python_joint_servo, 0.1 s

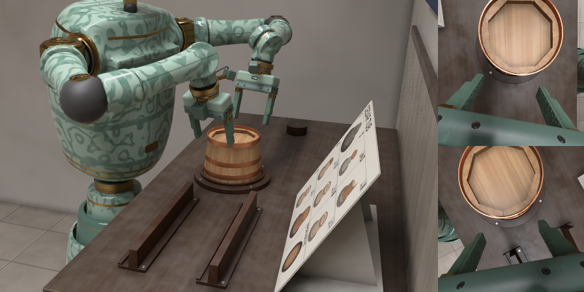R joints 98 41 -81 121 -115 95 141, 424 -85 148, 1 31 -95, 100 0 1, 85. L joints 105 45 -89 121 125 -87 11, 426 103 148, -1 -32 -95, -100 0 1, 85. Torso joints 262. Base. Camera 1056 -1100 586, -48 80 -36, 85 52 2
right.servo_j([1.702, 0.714, -1.413, 2.105, -2.000, 1.663, 2.458])
right.gripper.move(0.085)
left.servo_j([1.826, 0.782, -1.562, 2.107, 2.176, -1.527, 0.189])
left.gripper.move(0.085)
torso.move(0.262)
base.move(0.000, 0.000, 0.000)

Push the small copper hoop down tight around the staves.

right.servo_j([1.703, 0.678, -1.414, 2.091, -2.009, 1.664, 2.478])
left.servo_j([1.836, 0.749, -1.569, 2.095, 2.174, -1.532, 0.213])
